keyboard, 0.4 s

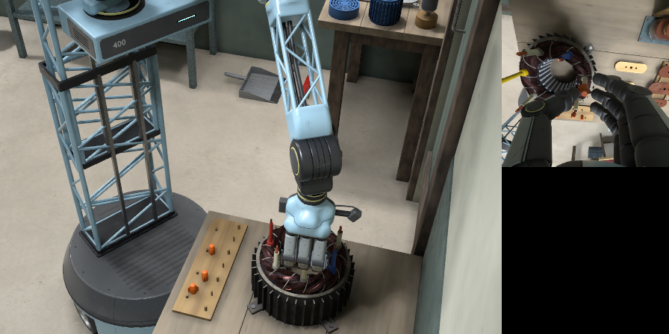R 127 1100 911, 0 100 -1, -22 -1 -97, 21, tips 0 -23 176, 30 21 178, 0 21 178, -30 21 178. Base. Camera 2140, 0 68 73, 100 -1 0

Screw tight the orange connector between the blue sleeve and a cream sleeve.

> f12 s1 q23 x21 thumb 0 5 0 index 0 -5 0 middle 0 -8 1 ring 0 -4 0
